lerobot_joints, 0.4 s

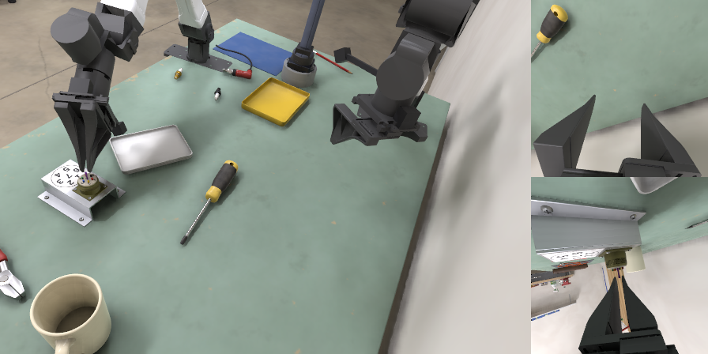R joints 2 31 98 -13 72 -8, 637 -229 85, 84 34 -41, -37 93 1, 9. L joints 12 28 59 87 89 52, 428 182 166, 10 -4 -99, -64 76 -10, 75. Camera 974 135 555, -69 -12 -71, -32 94 15
{"right_j1.pos": 2.4, "right_j2.pos": 30.5, "right_j3.pos": 97.8, "right_j4.pos": -12.6, "right_j5.pos": 72.3, "right_j6.pos": -7.6, "right_grip.pos": 12, "left_j1.pos": 12.1, "left_j2.pos": 28.1, "left_j3.pos": 58.8, "left_j4.pos": 87.0, "left_j5.pos": 88.9, "left_j6.pos": 52.4, "left_grip.pos": 100}

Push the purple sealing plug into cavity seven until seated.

{"right_j1.pos": 1.6, "right_j2.pos": 30.5, "right_j3.pos": 99.2, "right_j4.pos": -19.5, "right_j5.pos": 73.5, "right_j6.pos": 14.6, "right_grip.pos": 3, "left_j1.pos": 12.1, "left_j2.pos": 28.1, "left_j3.pos": 58.8, "left_j4.pos": 87.0, "left_j5.pos": 88.9, "left_j6.pos": 52.4, "left_grip.pos": 100}
